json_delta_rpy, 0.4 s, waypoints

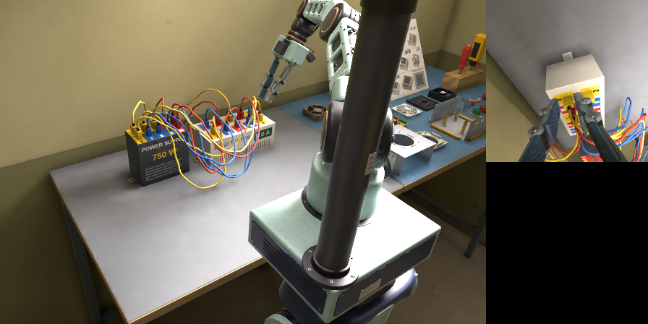R 603 -261 152, 2 51 -86, -100 0 -2, 27. Base. Camera -370 523 717, 67 -49 -55, -56 -82 4

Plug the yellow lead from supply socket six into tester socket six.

{"arm": {"position": {"x": -26.0, "y": -39.8, "z": 57.2}, "rotation": {"roll": 0.5, "pitch": -0.1, "yaw": 0.2}, "grip": 0.43}, "base": {"forward": -0.6, "left": 0.0, "turn_left": 0.0}}
